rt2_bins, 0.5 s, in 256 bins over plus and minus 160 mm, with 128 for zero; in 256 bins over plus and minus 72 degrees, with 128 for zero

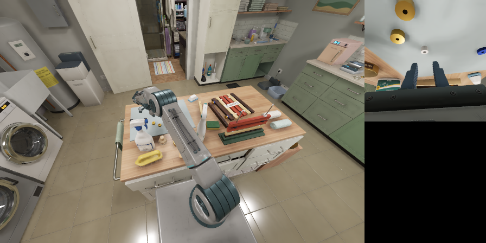R 668 113 68, -6 -59 -80, 100 -10 0, 29. Base. Head -14 48. Camera 0 131 725, 65 -16 -74, -24 -97 0

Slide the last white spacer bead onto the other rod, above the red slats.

0 127 121 97 128 128 128 188 128 128 128 128 128
